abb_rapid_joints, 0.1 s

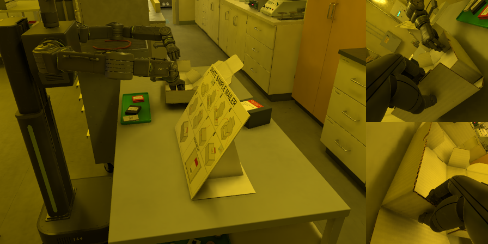R joints 94 37 -111 93 96 -34 -18, 562 -74 32, 12 -5 -99, 37 93 0, 0, tips 11 36 103, 20 43 104, 5 48 104, -8 36 47, -18 35 43. L joints 76 51 -78 72 137 -63 -87, 589 207 99, 20 -35 -92, -1 93 -36, 1, tips 11 -31 104, 20 -44 105, 6 -46 107, -9 -36 47, -18 -35 43. Torso joints 694. Base. Camera 404 -1365 621, 12 86 -49, 99 -15 -2
T_ROB_R: MoveAbsJ [93.7,36.6,-110.6,92.6,95.9,-33.9,-18.0], vmax, fine, tool0;
T_ROB_R: g_MoveTo 0.0;
T_ROB_R: Set_thumb [11.2,35.8,103.5];
T_ROB_R: Set_index [19.7,42.6,103.9];
T_ROB_R: Set_middle [5.0,47.8,103.9];
T_ROB_R: Set_ring [-8.3,35.6,47.4];
T_ROB_R: Set_little [-18.2,35.1,43.1];
T_ROB_L: MoveAbsJ [75.5,50.9,-77.9,71.6,136.8,-62.7,-86.9], vmax, fine, tool0;
T_ROB_L: g_MoveTo 0.9;
T_ROB_L: Set_thumb [10.9,-31.1,103.6];
T_ROB_L: Set_index [20.1,-43.6,105.0];
T_ROB_L: Set_middle [5.7,-45.6,106.9];
T_ROB_L: Set_ring [-8.9,-36.2,47.3];
T_ROB_L: Set_little [-18.3,-34.9,42.7];
Set_torso [693.9];
Set_base [0.0,0.0,0.0];

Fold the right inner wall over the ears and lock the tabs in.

T_ROB_R: MoveAbsJ [93.4,36.4,-110.8,92.3,95.7,-33.8,-17.9], vmax, fine, tool0;
T_ROB_R: Set_thumb [23.9,73.8,75.5];
T_ROB_R: Set_index [14.9,25.5,93.6];
T_ROB_R: Set_middle [4.0,27.7,90.9];
T_ROB_R: Set_ring [-8.5,35.0,47.0];
T_ROB_R: Set_little [-18.0,35.1,43.2];
T_ROB_L: MoveAbsJ [75.5,50.6,-78.0,70.7,136.4,-63.3,-87.4], vmax, fine, tool0;
T_ROB_L: g_MoveTo 7.5;
T_ROB_L: Set_thumb [10.9,-27.0,103.6];
T_ROB_L: Set_index [20.1,-49.6,105.0];
T_ROB_L: Set_middle [5.7,-50.6,105.9];
T_ROB_L: Set_ring [-8.9,-36.2,48.3];
T_ROB_L: Set_little [-18.3,-34.9,43.7];
Set_base [0.1,0.0,0.0];
